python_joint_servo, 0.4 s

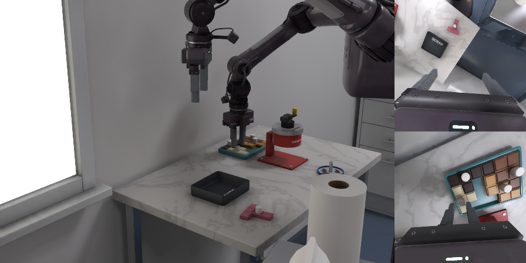R joints 77 56 -114 81 -55 -2 -21, 468 -373 56, 0 0 -100, -68 -73 0, 28. L joints 126 24 -122 94 -73 32 155, 514 127 378, 0 0 -100, 0 100 0, 110. Torso joints 904. Base. Camera 255 1477 743, 18 -93 -33, -98 -19 0
right.servo_j([1.351, 0.974, -1.990, 1.410, -0.955, -0.035, -0.370])
right.gripper.move(0.028)
left.servo_j([2.206, 0.425, -2.121, 1.635, -1.276, 0.551, 2.703])
left.gripper.move(0.110)
torso.move(0.904)
base.move(0.000, 0.000, 0.000)

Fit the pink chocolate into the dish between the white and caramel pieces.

right.servo_j([1.396, 0.953, -1.982, 1.588, -1.015, -0.111, -0.323])
right.gripper.move(0.036)
left.servo_j([2.207, 0.425, -2.121, 1.633, -1.277, 0.553, 2.701])
